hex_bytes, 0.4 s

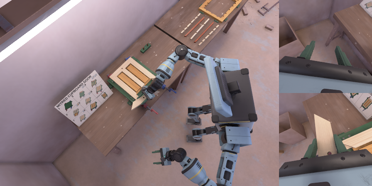R -36 1370 472, -62 66 -42, -56 0 83, 48. L 64 1354 37, -74 67 -6, -8 0 100, 62. Base. Camera 2360, -3 93 37, 100 3 0

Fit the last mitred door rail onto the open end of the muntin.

800800800800800800ABD800800800800800800705592787722
